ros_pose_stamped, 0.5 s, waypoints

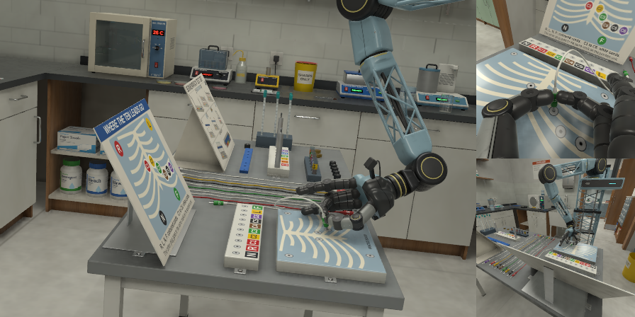R 493 -121 857, 90 16 -40, 23 -97 12, 3, tips 0 -15 158, 30 96 176, 0 11 161, -30 95 176. Camera 908 1137 1298, -15 -96 -24, -99 13 9
pose: {position: {x: 0.4925, y: -0.1210, z: 0.8573}, orientation: {x: -0.826, y: -0.130, z: -0.548, w: 0.013}}
gripper: {position: 0.0027}
thumb: {thumb_x: 0.0000, thumb_y: -0.0151, thumb_z: 0.1581}
index: {index_x: 0.0303, index_y: 0.0956, index_z: 0.1760}
middle: {middle_x: 0.0000, middle_y: 0.0109, middle_z: 0.1608}
ring: {ring_x: -0.0303, ring_y: 0.0954, ring_z: 0.1760}

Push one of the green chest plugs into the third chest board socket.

pose: {position: {x: 0.4797, y: -0.1250, z: 0.8551}, orientation: {x: -0.828, y: -0.131, z: -0.546, w: 0.012}}
gripper: {position: 0.0000}
thumb: {thumb_x: 0.0000, thumb_y: 0.0018, thumb_z: 0.1463}
index: {index_x: 0.0303, index_y: 0.0952, index_z: 0.1762}
middle: {middle_x: 0.0000, middle_y: -0.0156, middle_z: 0.1413}
ring: {ring_x: -0.0303, ring_y: 0.0956, ring_z: 0.1760}
